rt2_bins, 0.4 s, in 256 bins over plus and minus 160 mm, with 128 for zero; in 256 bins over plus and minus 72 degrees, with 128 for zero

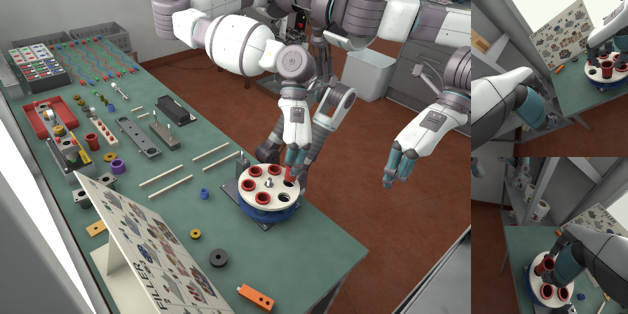R 511 385 151, 0 0 -100, 70 72 0, 19, tips 21 30 153, 23 83 155, 9 55 79. L 415 598 226, 0 0 -100, -100 -9 0, 28, tips 21 -24 153, 22 -92 155, 9 -54 92. Base. Camera 1019 753 710, -48 -57 -67, -78 62 3

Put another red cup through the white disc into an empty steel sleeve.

0 130 130 123 121 135 128 246 128 128 128 128 128 128 128 129 127 128 128 128 128 128 128 194 128 128 128 128 128 128 128 128 128 128 128 128
